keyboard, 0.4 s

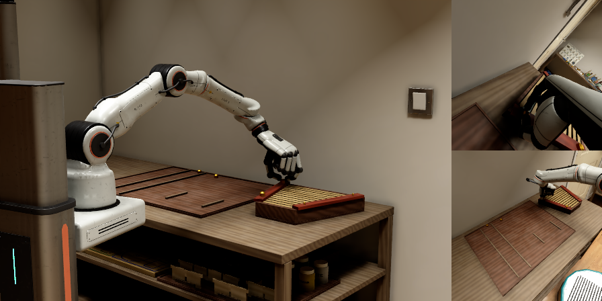R 207 529 2286, 1 100 1, 90 -1 -44, 2, tips 23 49 155, 27 80 157, 10 64 89, -14 61 79, -32 60 72. Base. Camera 1414, 0 18 98, 100 0 0

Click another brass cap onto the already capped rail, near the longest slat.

> a1 r4 s2 x2
